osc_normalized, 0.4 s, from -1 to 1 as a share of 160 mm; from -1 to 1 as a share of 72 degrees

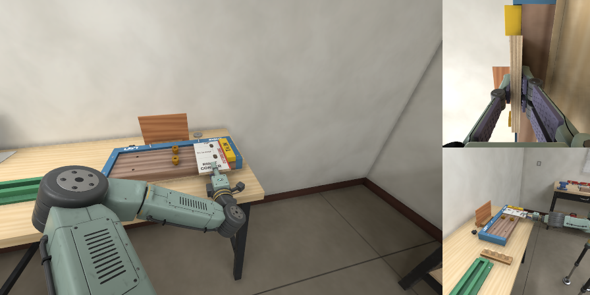R 780 -166 62, 100 -8 1, 1 0 -100, 11. Base. Camera 242 -27 492, 82 -26 -52, -30 -95 0

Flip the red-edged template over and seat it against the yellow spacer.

[-0.001, -0.002, -0.001, 0.000, 0.000, 0.000, 0.41, 0.000, 0.000, 0.000]
